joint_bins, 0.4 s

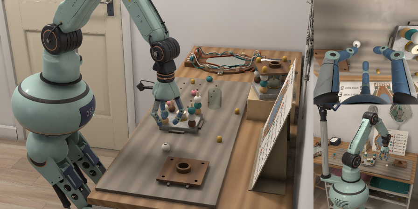R joints 22 28 105 5 39 -85, 432 -182 896, -1 1 -100, 51 86 0, 43, tips 0 -30 146, 26 15 147, -26 15 147. Torso joints 268. Base. Camera 832 -1617 1640, -26 87 -42, 96 27 -3

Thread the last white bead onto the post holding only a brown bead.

138 149 115 131 120 116 79 128 128 128 128 128 128 128 128 128 128 128 128 128
